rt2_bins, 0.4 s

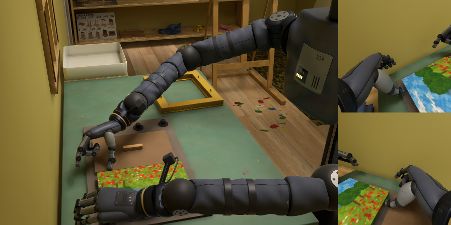R 755 -65 53, 32 60 -73, 94 -8 34, 50, tips 15 3 124, 15 91 126, 6 44 74, -10 40 66, -21 39 60. L 781 137 59, 32 -46 -83, -86 22 -46, 73, tips 15 -3 124, 21 -90 125, 4 -91 125, -12 -91 122, -28 -93 108. Camera 865 808 688, -31 -82 -48, -93 35 0

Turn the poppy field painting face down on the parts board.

0 129 134 125 128 128 128 123 128 128 128 128 128 128 128 128 128 128 128 128 128 128 128 127 121 125 128 128 128 61 128 128 128 128 128 128 128 128 128 128 128 128 128 128 128
